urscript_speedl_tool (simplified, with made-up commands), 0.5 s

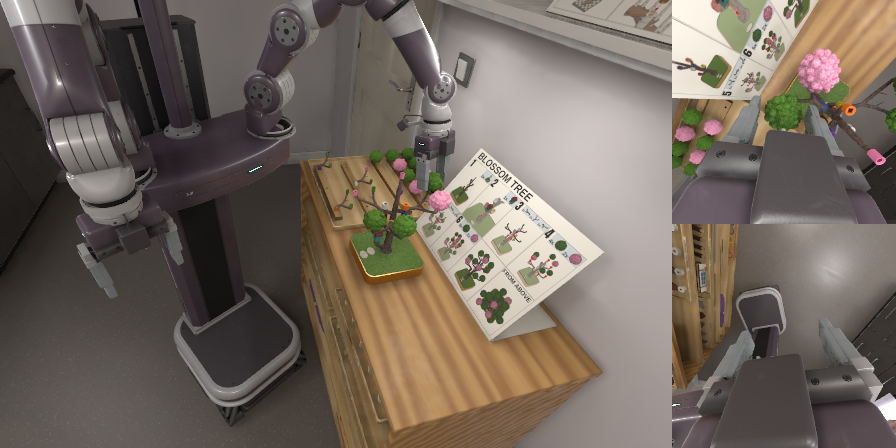R -282 433 374, 0 100 0, -71 0 -70, 94. L 273 465 739, 13 98 -16, -78 0 -63, 64. Base. Camera 701, 4 65 76, 100 -6 0

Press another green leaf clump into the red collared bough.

right: speedl(in_tool([0.000, 0.000, 0.000, 0.00, 0.00, 0.00]), a=5)
right: rq_move(0)
left: speedl(in_tool([-0.110, -0.041, -0.084, 0.02, -0.01, -0.11]), a=5)
left: rq_move(82)
set_base([0.000, 0.000, 0.000])
